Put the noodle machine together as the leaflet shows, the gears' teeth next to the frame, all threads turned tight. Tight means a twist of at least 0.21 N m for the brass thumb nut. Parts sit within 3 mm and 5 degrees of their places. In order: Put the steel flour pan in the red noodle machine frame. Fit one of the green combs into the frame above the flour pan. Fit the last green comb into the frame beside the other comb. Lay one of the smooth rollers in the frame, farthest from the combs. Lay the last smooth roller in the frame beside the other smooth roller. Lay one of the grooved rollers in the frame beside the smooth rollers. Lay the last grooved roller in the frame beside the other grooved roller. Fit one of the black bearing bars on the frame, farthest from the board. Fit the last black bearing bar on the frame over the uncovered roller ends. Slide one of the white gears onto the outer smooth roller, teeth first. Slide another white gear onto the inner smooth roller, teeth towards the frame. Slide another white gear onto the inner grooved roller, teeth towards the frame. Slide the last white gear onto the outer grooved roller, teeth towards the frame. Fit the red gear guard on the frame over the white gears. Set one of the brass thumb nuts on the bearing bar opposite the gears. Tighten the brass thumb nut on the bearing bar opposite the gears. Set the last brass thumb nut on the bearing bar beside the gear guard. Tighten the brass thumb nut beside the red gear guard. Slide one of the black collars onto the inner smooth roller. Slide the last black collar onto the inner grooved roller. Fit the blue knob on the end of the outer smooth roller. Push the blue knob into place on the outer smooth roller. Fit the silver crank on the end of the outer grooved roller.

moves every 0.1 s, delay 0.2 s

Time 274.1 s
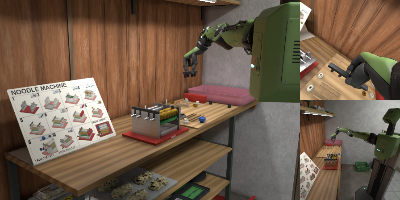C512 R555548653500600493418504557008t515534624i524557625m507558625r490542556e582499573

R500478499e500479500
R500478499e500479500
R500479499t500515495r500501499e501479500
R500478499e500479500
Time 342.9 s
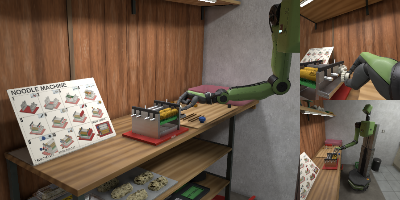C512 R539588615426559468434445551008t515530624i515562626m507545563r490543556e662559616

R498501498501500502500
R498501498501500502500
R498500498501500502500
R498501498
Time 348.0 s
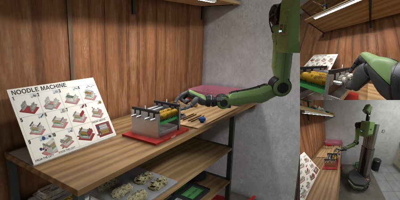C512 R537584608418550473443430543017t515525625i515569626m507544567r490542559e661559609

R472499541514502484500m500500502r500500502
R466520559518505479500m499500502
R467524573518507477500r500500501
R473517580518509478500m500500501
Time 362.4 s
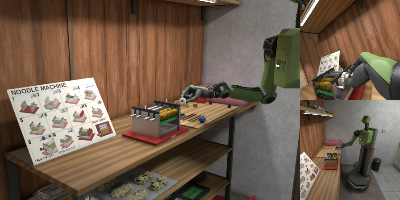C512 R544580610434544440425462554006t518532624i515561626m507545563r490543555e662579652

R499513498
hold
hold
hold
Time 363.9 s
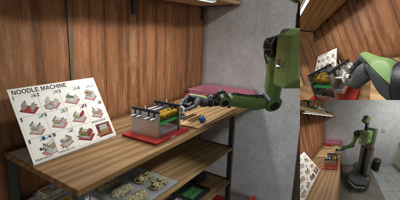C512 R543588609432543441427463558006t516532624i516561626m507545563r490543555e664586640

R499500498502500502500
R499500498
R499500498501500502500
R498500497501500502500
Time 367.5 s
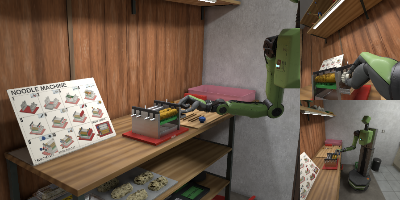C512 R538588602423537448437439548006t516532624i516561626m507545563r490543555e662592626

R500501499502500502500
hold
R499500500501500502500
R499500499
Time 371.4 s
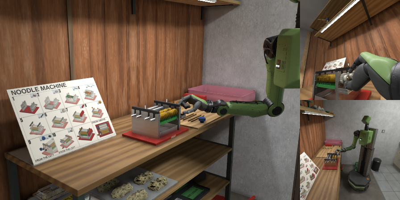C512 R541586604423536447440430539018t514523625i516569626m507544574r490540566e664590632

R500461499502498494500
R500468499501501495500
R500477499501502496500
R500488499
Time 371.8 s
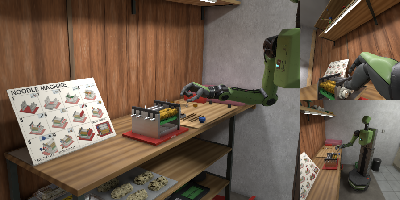C512 R544573606430542443433433533016t515525625i516569626m507544574r490540566e662580650

hold
hold
R500500500
hold
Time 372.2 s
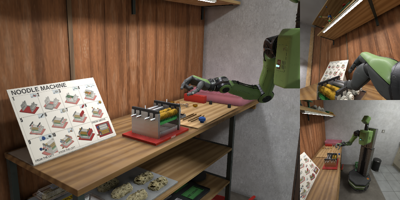C512 R544565606431547444430436533016t515525625i516569626m507544574r490540566e659578654

Rt500496501i500505501m499500505
Rt500485502i500517502m499502521
Rt500473500i503526500m498523541
Rt500469497i507528497m500555543
Rt500478497i506520497m501550527
Ri505510498m502534506
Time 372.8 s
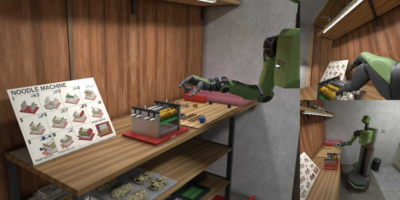C512 R544565606431546444430436533042t515510627i516586628m505548599r490540566e659578654

Rt500496499m501516500
hold
hold
R491506511502503497500t500505501i500495501m500494500
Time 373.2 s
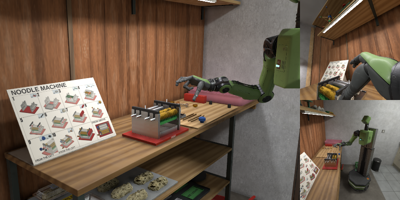C512 R544565606431546444430436533096t515488623i523606624m506602625r490540566e659578654

R480513524504507494500t500512502i500488501m500489500
R471519537505511492500t500514501i500487501m500489500
R466522547506515490500t500512500i500489500m500489500
R464522559507518489500t500510500i500489500m500488500
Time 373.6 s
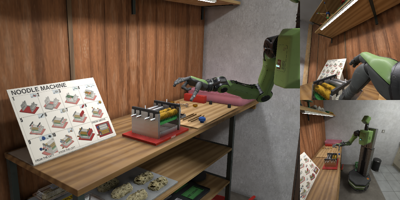C512 R542567609431549447430437534096t515491624i524602625m506601626r490540566e656577656

R464521569507521488500t500512500i500490500m500488500
R467517577506523487500t500511500i500490500m500489500
R471512582506525487500t501513499i500496500m500495499r500500499
R478507585505526488500t500500499i500498500m500497500r500500501
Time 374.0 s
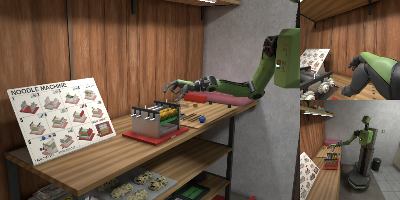C512 R526578635430565472430446547060t515509625i524583626m506584626r490540566e647574659

R485502588503527488500t500506499i500494499m500495499r500501500
R494497590502528489500t501521496i499486498m500487497r500501498
R503493590501529489500t500499501i501500500m500501500r500500501
R513489589500530489500i500505500m500505501r500499501
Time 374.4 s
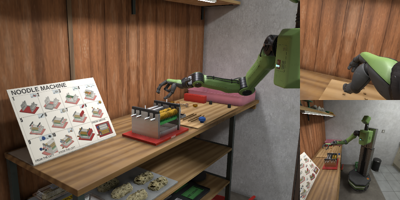C512 R517583672438578500442454567045t515517624i524577626m506577625r490540566e635569663

R523486587498531489500
R534484584496533490500i500502500
R544483579494534490500
R555483572491536490500
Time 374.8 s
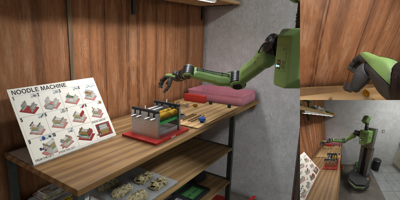C512 R522580709456587523469462587044t515518625i523576625m506577625r490540566e624560667

R564484562489537491500
R568486548488536492500
R568489536486533493500
R562492523486529494500
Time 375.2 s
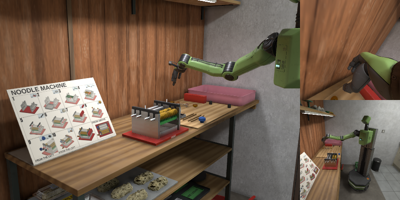C512 R540575737479594527506474596045t515517625i524577625m506577625r490540566e616548671

R555494512487525495500
R544496504489520496500
R533498500491515497500
R518499498494509498500
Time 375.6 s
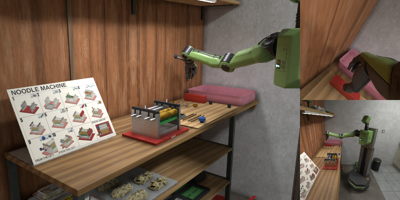C512 R570571750499599510550492586045t515517625i524577625m506577625r490540566e614536675

hold
R501500499
hold
hold
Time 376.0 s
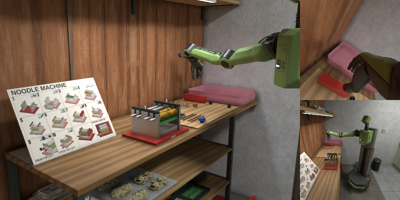C512 R579570750502600501562498578045t515517625i524577625m506577625r490540566e614533676

hold
hold
R499512501
R499526502501499499500
R499536503502498499500
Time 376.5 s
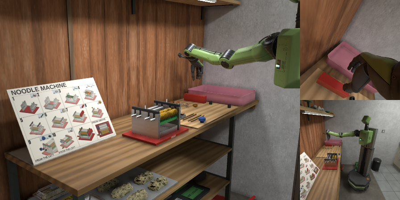C512 R579571750502600501562497578045t515517625i524577625m506577625r490540566e614533676

R500537503
R500532502502499500500
R501524502502499501500
R500513501
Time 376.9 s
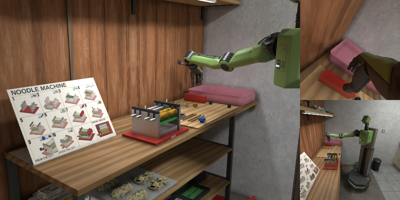C512 R579582751503600503561496579045t515517625i524577625m506577625r490540566e613537674

hold
hold
hold
hold
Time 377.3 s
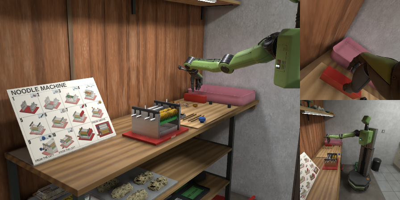C512 R579590751502600505560495580045t515517625i524577625m506577625r490540566e613539673

hold
R501510500500499500500
R501519499
R501522499500499501500
R500517500
R500510499
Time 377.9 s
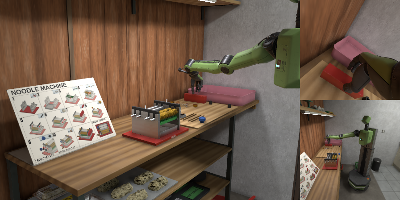C512 R579595751502600505559495580045t515517625i524577625m506577625r490540566e612540673

hold
hold
hold
hold
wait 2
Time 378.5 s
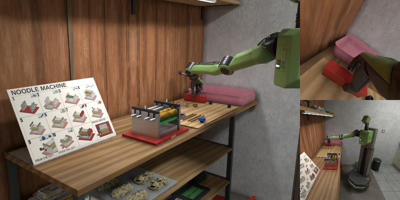C512 R579599751501600505559495581045t515517625i524577625m506577625r490540566e612541672

hold
Rt500506499i500496500m500496500
hold
Rt500506500i500495500m500495500
Ri500496500m500496500
Rt500503500i500496500m500496500
Rt500499500i500501500m500496500
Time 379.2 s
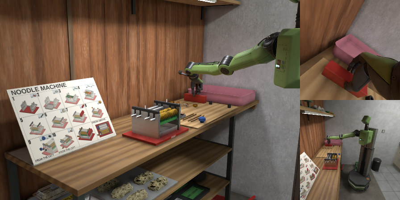C512 R579599751501600505559495581034t515523624i524572625m506572625r490540566e612541672

Rt500502500i500499500m500499500
Rt500507498i500497499m500499499r500500499
Rt501512497i499495499m500497498r500500497
Rt501510498
Rm500495499r500500497
Rr500500497
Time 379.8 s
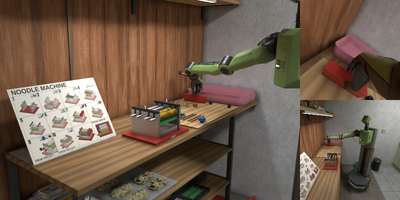C512 R579599751501600505559495581031t515524624i524571625m506571625r490540565e612541672

Rm500496499r500500497
Rr500500497
hold
Rt500509498r500501497
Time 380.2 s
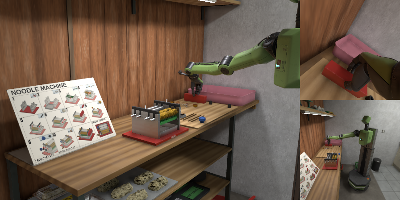C512 R579599751501600505559495581031t515524624i523570625m506570625r490540561e612541672

hold
R500493500
R499481501500501499500r500501499
R499467501
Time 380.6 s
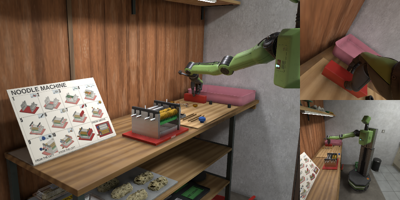C512 R579599751501600505559495581031t515524624i523570625m506570625r490541557e612541672

R500459500499501499500t501506499i500497500m500497500r500501499
R500457499499501499500t500503500i500498500m500498500r500501499
R500466499t499497502i501498501m500498501r500498510
Rt499498502i501498501m500498501
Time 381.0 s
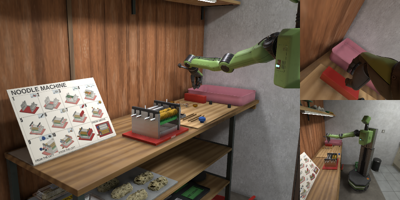C512 R579585752503600504560495580017t516534622i523566624m506566624r490542556e613538674

R500497500t500499502i500497501m500497501
Rt500503500i500495500m500496500
Rt500505500i500494500m500495500
Rt500505500i500494500m500495500
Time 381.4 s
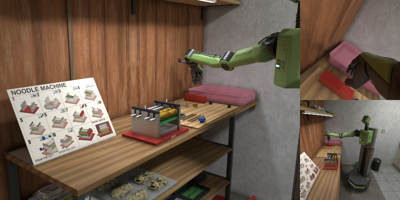C512 R579579752503600504560495580016t515532625i524563626m506563625r490540566e614535675

Rt500504500i500494500m500496500
R500499500t500504500i500494500m500495500
R500500500t500501500i500497500m500501500
R500505500500501500500t500488500i500513499m500511500
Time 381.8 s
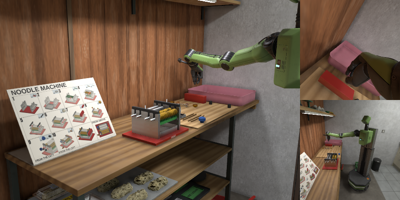C512 R579579752503600504560495580004t515537624i524555626m506557625r490540566e614535675

R501513500500502501500t500479500i500517499m500520500
R501519500500502501500t500481500i500521500m500518500
R500520500501502502500m500510500
R500519500501502502500i500507500
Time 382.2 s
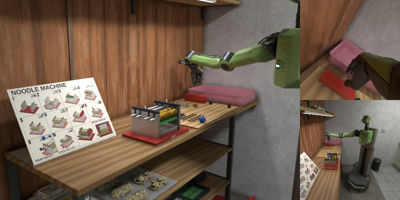C512 R579582752502600504562496579030t515524625i524567625m506571625r490540566e613536675

R501517499501502502500t500498500
R501511499500502501500
hold
R500500500
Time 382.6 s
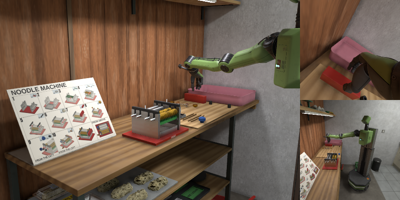C512 R579590752500600505564496577045t515517625i524577625m506577625r490540566e612538673

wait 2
R500501500
R500506500e500507500
R500514500e501515500
R500518500e501519500
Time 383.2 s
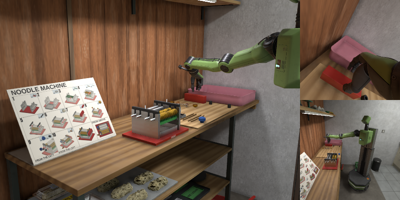C512 R579591752500600505565497576046t515516625i524577625m506577625r490540566e612538673

R500515500e501516500
R500508500
hold
hold
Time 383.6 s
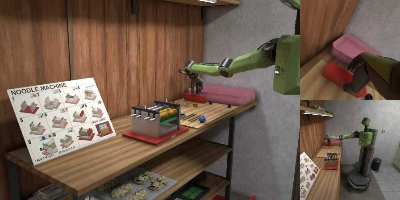C512 R579598752500600505565497576046t515516625i524577625m506577625r490540566e612545673

hold
hold
R499503500500498499500
R499505500500497499500
R499504500
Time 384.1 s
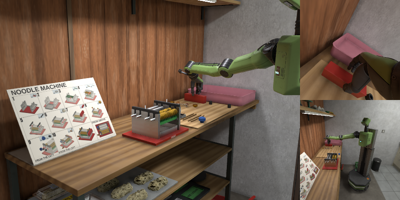C512 R579598752500600505565497576046t515516625i524577625m506577625r490540566e612545673

R499502500500499500500
hold
R500500500
hold
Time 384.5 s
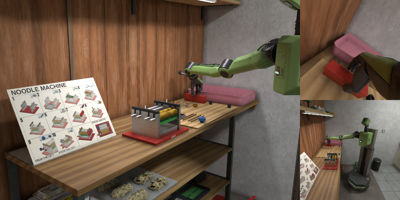C512 R579599752500600505562496578046t515516625i524577625m506577625r490540566e612546673

hold
hold
R500499500
R501498500
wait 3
